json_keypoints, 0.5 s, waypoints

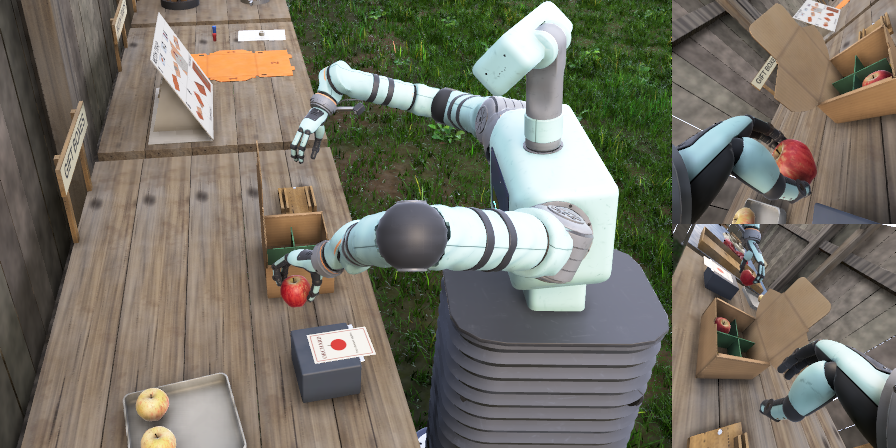R 489 -370 181, 15 21 -97, 55 79 26, 40, tips 13 13 104, 17 66 106, 3 66 105. L 484 90 153, 20 -8 -98, -82 53 -21, 52, tips 12 -7 104, 17 -72 106, 3 -72 105. Base. Camera 399 1135 1008, 1 -83 -56, -100 -2 1
{"right": {"points": [471.0, -395.2, 296.9, 472.1, -394.0, 173.2, 505.5, -346.4, 188.6], "thumb": [12.9, 13.1, 104.5], "index": [17.3, 65.6, 105.8], "middle": [2.9, 66.1, 105.3]}, "left": {"points": [460.3, 99.8, 270.7, 454.5, 108.7, 145.9, 513.6, 70.8, 161.1], "thumb": [12.4, -7.4, 104.5], "index": [17.5, -72.0, 105.6], "middle": [3.3, -71.6, 105.1]}, "base": [0.0, 0.0, 0.000]}

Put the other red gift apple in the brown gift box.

{"right": {"points": [470.7, -395.6, 296.9, 471.8, -394.4, 173.1, 505.3, -346.6, 188.6], "thumb": [13.0, 13.0, 104.5], "index": [17.2, 65.8, 105.8], "middle": [3.0, 66.2, 105.3]}, "left": {"points": [486.7, -87.9, 270.3, 487.7, -83.7, 147.1, 527.7, -122.3, 159.2], "thumb": [12.7, -18.1, 104.0], "index": [17.4, -66.3, 105.0], "middle": [3.6, -66.8, 104.4]}, "base": [0.0, 0.2, 0.000]}
